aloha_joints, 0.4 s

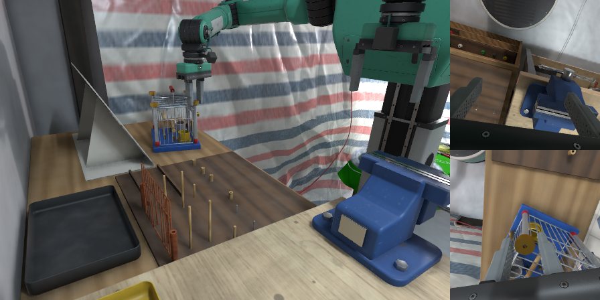R joints 64 83 -78 121 -99 80 -66, 434 -436 168, 0 0 -100, 97 24 0, 33. L joints 86 34 -81 142 -87 97 -72, 323 100 283, 0 0 -100, 0 100 0, 110. Torso joints 749. Base. Camera 911 373 387, -55 -74 -39, -81 59 2
[1.496, 0.592, -1.414, 2.473, -1.520, 1.692, -1.263, 1.00, 1.120, 1.450, -1.353, 2.108, -1.733, 1.399, -1.148, 0.30, 0.749, 0.000, 0.000, 0.000]

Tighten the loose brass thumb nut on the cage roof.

[1.496, 0.592, -1.414, 2.473, -1.520, 1.692, -1.263, 1.00, 1.099, 1.447, -1.329, 2.106, -1.733, 1.407, -2.109, 0.30, 0.749, 0.000, 0.000, 0.000]
